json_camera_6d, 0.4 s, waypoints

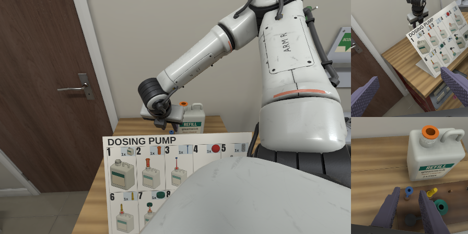R -22 41 622, 12 38 92, 97 13 -19, 39. L -365 174 122, 36 -7 93, 84 46 -29, 128. Head -58 35. Camera 560, 0 -82 -58
{"right": {"position": [-0.022, 0.041, 0.622], "rotation": [0.190, -0.918, 0.349, 0.974, 0.131, -0.185], "gripper": 0.039}, "left": {"position": [-0.365, 0.174, 0.122], "rotation": [0.403, -0.887, -0.225, 0.843, 0.455, -0.286], "gripper": 0.128}, "head": [-1.012, 0.615]}

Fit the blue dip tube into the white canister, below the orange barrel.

{"right": {"position": [-0.016, 0.056, 0.660], "rotation": [0.189, -0.917, 0.352, 0.974, 0.131, -0.183], "gripper": 0.039}, "left": {"position": [-0.365, 0.174, 0.122], "rotation": [0.402, -0.888, -0.225, 0.844, 0.454, -0.285], "gripper": 0.128}, "head": [-1.011, 0.615]}
